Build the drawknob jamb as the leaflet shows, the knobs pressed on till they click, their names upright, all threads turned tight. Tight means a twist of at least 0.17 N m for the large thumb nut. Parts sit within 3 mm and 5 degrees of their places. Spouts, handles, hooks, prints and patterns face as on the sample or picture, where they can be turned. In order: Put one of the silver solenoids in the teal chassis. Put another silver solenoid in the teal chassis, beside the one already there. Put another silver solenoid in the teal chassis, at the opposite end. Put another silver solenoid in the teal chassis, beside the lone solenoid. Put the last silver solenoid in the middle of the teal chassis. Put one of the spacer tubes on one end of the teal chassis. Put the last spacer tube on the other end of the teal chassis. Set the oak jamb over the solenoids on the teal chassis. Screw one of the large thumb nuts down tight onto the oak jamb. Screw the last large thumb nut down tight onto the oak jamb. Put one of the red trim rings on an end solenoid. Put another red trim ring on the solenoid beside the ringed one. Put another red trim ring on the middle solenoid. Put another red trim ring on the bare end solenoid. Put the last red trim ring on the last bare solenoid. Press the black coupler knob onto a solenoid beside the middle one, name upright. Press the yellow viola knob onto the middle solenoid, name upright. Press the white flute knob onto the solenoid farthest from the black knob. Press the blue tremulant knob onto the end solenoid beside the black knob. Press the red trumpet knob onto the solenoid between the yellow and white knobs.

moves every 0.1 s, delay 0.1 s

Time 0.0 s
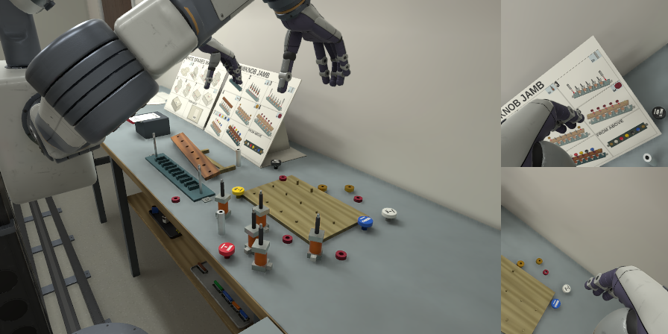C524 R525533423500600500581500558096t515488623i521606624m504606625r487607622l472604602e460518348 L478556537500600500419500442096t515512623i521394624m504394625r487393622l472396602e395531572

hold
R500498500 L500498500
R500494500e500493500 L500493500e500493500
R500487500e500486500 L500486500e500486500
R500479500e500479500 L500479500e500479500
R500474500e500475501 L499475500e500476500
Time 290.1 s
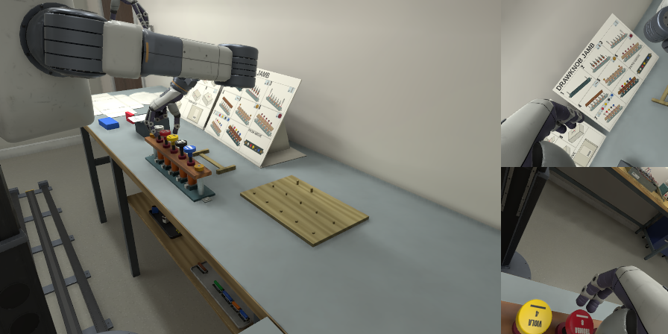C524 R431592527500600499403499474047t515515624i524577625m506578625r490541558l478540553e491533467 L391518596500600500401500487096t515512623i521394624m504394625r487393622l472396602e304510564

R500499500r500501505l500500502
R500493500r500499505l500501503
R500484500m500499500
R499472500r500499503e504483500
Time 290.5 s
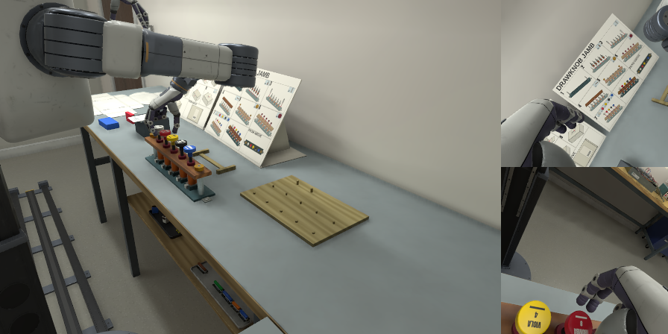C524 R431591527500600499403499474045t515517624i524577625m506577625r490541564l478540557e491532467 L391518596500600500401500487096t515512623i521394624m504394625r487393622l472396602e304510564

R497463498l500500501e505477500
R489457492
R481457486l500499501
R474463481
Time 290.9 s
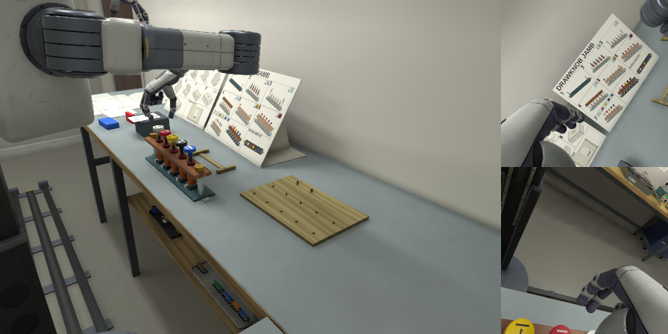C524 R427574525500600499403500474044t515517624i524576625m506576625r490540566l478540559e493523467 L391518596500600500401500487096t515512623i521394624m504394625r487393622l472396602e304510564

R472472479e501484501
R475481481l501500501
R481486487
R490492493
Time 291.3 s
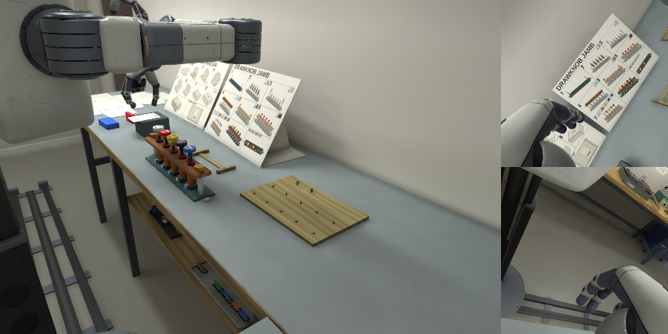C524 R418566518500600499403500474044t515517624i524576625m506576625r490540566l479539559e493519467 L391518596500600500401500487096t515512623i521394624m504394625r487393622l472396602e304510564

hold
hold
hold
hold
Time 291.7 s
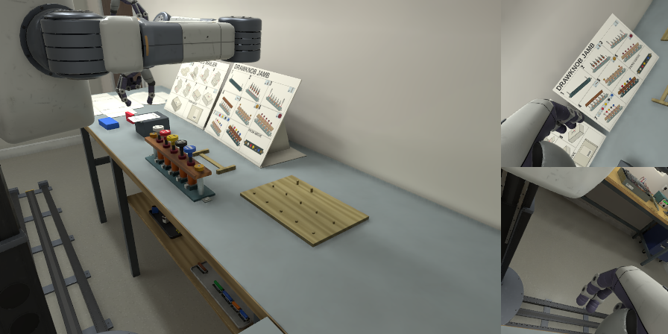C524 R416565517500600499403500474044t515517624i524576625m506576625r490540566l479539560e493518467 L391518596500600500401500487096t515512623i521394624m504394625r487393622l472396602e304510564

hold
hold
hold
hold
